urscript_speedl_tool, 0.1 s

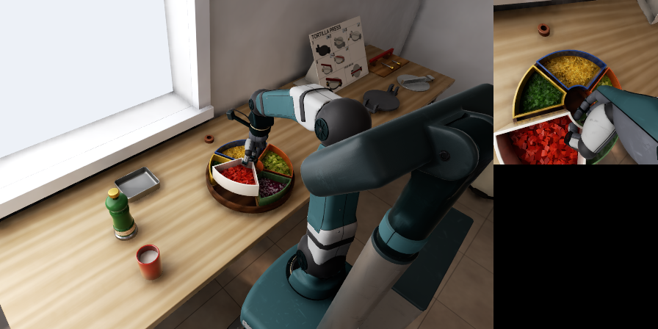R 52 741 755, -27 80 -54, 36 60 71, 1, tips 18 34 107, 19 55 106, 6 45 63. Camera 1645, 5 69 72, 100 -7 0

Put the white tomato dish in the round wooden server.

speedl(in_tool([0.000, 0.000, 0.000, 0.00, 0.00, 0.00]), a=5)
rq_move(254)
set_thumb([0.000, 0.000, 0.000])
set_index([0.000, 0.000, 0.000])
set_middle([0.000, 0.000, 0.000])
